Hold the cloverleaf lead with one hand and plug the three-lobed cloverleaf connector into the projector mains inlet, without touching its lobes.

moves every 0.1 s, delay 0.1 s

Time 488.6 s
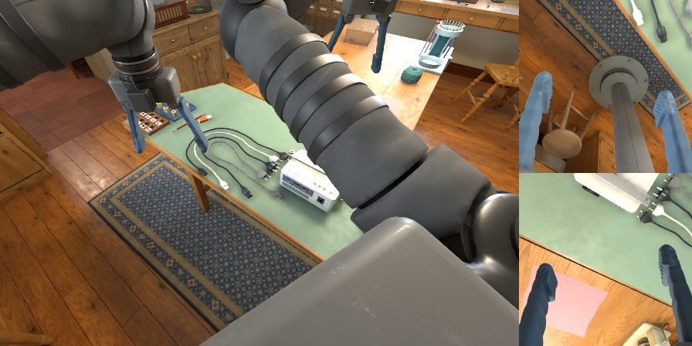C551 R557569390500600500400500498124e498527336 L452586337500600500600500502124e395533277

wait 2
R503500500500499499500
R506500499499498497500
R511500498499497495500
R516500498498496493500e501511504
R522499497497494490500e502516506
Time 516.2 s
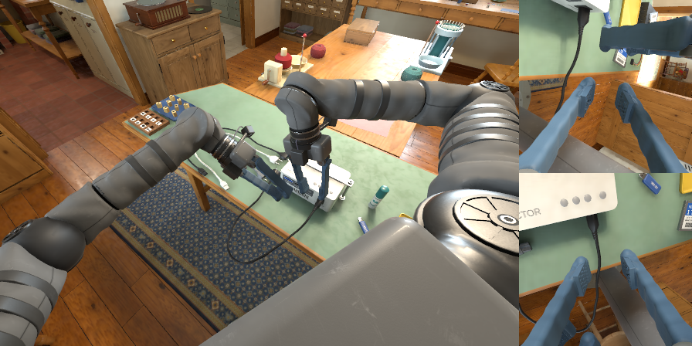C551 R536621331525594479575467443038e603562338 L517616326577555469545418465026e415588281

hold
hold
hold
hold
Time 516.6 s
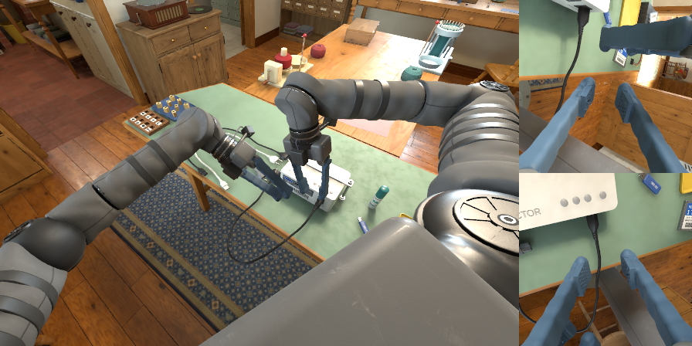C551 R536621331525594479575467443038e603562338 L517616326577555468545417465026e415588281

hold
hold
hold
hold
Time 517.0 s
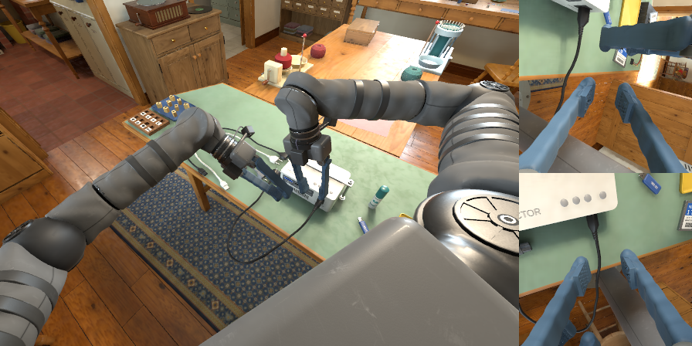C551 R536621331525594479575467443038e603562338 L517616326577555468545417465026e415588281

done
